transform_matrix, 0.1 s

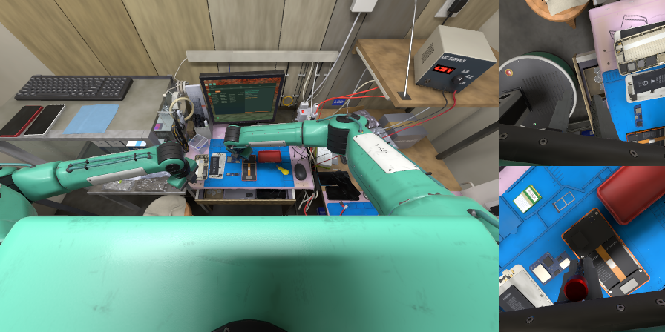R 569 34 67, 20 -12 -97, -48 -88 1, 6. L 394 238 135, 0 0 -100, 91 -42 0, 26. Base. Head 0 60. Camera 120 2 766, 50 0 -87, 0 -100 0
right matrix: 0.854 -0.483 0.196 0.569 -0.468 -0.876 -0.120 0.034 0.229 0.011 -0.973 0.067; gripper: 0.006
left matrix: 0.415 0.910 0.001 0.394 0.910 -0.415 0.003 0.238 0.003 0.000 -1.000 0.135; gripper: 0.026
base: 0.000 0.000 0.000
head: -0.001 1.049

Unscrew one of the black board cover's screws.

right matrix: 0.976 0.029 0.218 0.568 0.029 -1.000 0.001 0.031 0.218 0.005 -0.976 0.061; gripper: 0.000
left matrix: 0.415 0.910 0.000 0.394 0.910 -0.415 0.002 0.238 0.002 -0.001 -1.000 0.134
